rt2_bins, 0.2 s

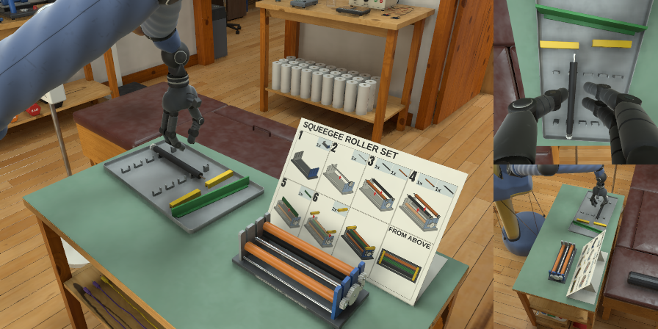R 634 -550 932, -1 -1 -100, -82 57 0, 24, tips 0 -24 177, 15 23 178, -15 23 178. Base. Camera -484 -975 1548, 84 18 -51, 20 -98 -1

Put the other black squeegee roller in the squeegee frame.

0 151 156 119 128 128 128 215 128 128 128 128 128 128 128 128 128 128 128 128
